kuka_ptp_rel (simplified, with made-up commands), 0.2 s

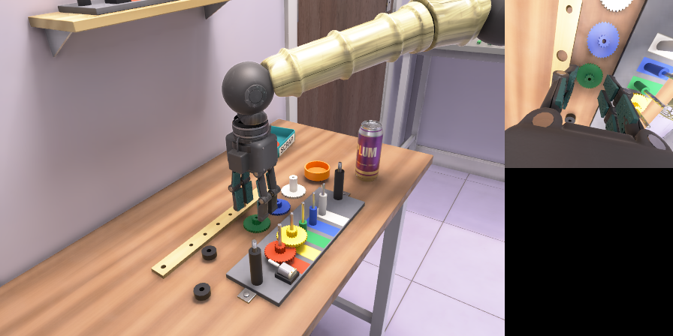R joints 119 20 68 92 -63 -78 -35, 754 48 54, 1 0 -100, -99 -15 -1, 47. Torso joints 399. Camera 294 456 488, 65 -57 -50, -69 -72 -6

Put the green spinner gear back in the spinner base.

PTP_REL {A1 -0.54, A2 -0.07, A3 -0.95, A4 0.72, A5 -0.58, A6 1.45, A7 0.64}
GRIP(31.8)
